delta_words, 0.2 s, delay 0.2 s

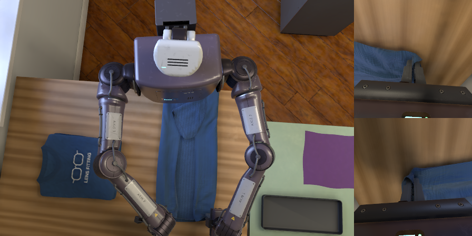R -59 1251 -259, 2 100 2, 6 -2 100, 4. L 151 1250 -270, -26 97 4, -6 3 -100, 4. Base. Camera 2074, 1 99 14, 100 -1 0

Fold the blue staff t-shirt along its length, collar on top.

R right 1 up 46 away 38 tipnear 8 tipright 3 close 3 L right 2 up 44 away 38 tipnear 8 tipright 3 close 4 B500500500
